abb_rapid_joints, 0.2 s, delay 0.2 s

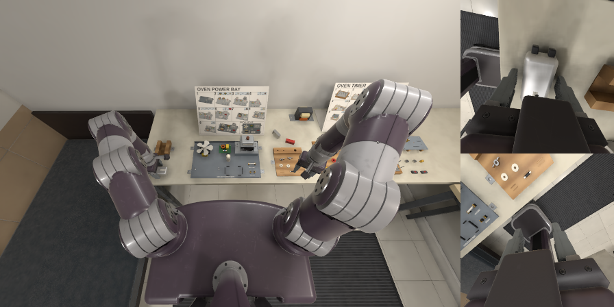R joints 29 11 47 108 1 14 -2, 313 -325 208, 1 0 -100, -47 -88 0, 52. L joints 32 72 13 83 -1 12 59, 407 403 24, 0 1 -100, 100 -1 0, 68. Torso joints 907. Base. Camera 9 0 910, 50 0 -87, -1 -100 0
T_ROB_R: MoveAbsJ [28.7,11.2,46.8,107.6,0.7,14.1,-1.6], vmax, fine, tool0;
T_ROB_R: g_MoveTo 51.7;
T_ROB_L: MoveAbsJ [31.7,71.6,13.0,82.8,-0.9,12.2,58.7], vmax, fine, tool0;
T_ROB_L: g_MoveTo 68.4;
Set_torso [907.0];
Set_base [0.0,0.0,0.0];

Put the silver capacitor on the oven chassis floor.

T_ROB_R: MoveAbsJ [28.6,11.2,46.8,107.5,0.7,14.1,-1.5], vmax, fine, tool0;
T_ROB_L: MoveAbsJ [31.7,71.7,13.0,82.7,-1.0,12.3,58.8], vmax, fine, tool0;
T_ROB_L: g_MoveTo 11.6;
Set_base [0.0,0.1,0.0];
